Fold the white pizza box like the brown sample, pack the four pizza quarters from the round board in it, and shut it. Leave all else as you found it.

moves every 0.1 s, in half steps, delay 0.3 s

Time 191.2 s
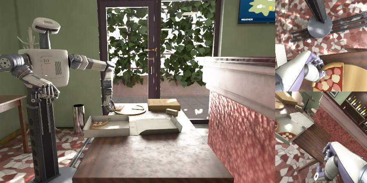C510 R397548458508600501599492508028t516517607i516577608m506544574r491540566l479539560e288507462 L449603627557577529568436535010t515465624i521440626m504441624r488445621l473443609e434522694

hold
hold
L502492486
L505484470500496500500
L507474450500494500500
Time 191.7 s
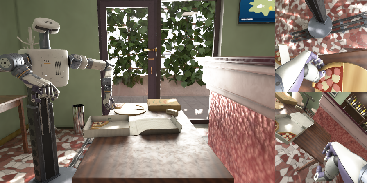C510 R397548458508600501599492508028t516517607i516577608m506544574r491540566l479539560e288507462 L449600628557577529568436535010t515465624i521440626m504441624r488445621l473443609e433520695

L510468438500492500500
L512466422500490500500
L512470412502488500500
L513476400500486500500
L515484392500486500500
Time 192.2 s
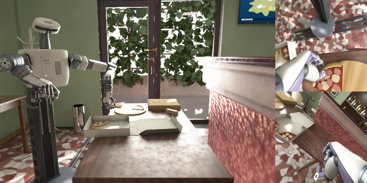C510 R397548458508600501599492508028t516517607i516577608m506544574r491540566l479539560e288507462 L450595617556577531567436538010t515465624i521440626m504441624r488445621l473443609e437525689

L517492390500486500500
L515498390500486500500
L515500390500486498500
L515504390500486498500e517514388
L515508390500486498500e509512390
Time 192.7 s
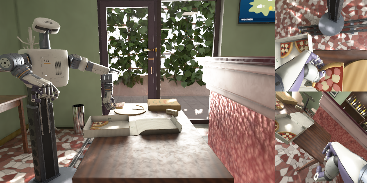C510 R397548458508600501599492508028t516517607i516577608m506544574r491540566l479539560e288507462 L454591592551577538562436545010t515465624i521440626m504441624r488445621l473443609e447535666

L515512390498486500500
L515516392498486500500
L515516398498488500500
L510510432500492498500
hold
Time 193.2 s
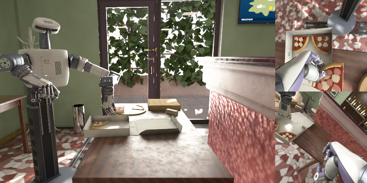C510 R397548458508600501599492508028t516517607i516577608m506544574r491540566l479539560e288507462 L458592566546577544556436552010t515465624i521440626m504441624r488445621l473443609e451540638

Lt502486496i499512496
hold
hold
hold
L502526502494500506500
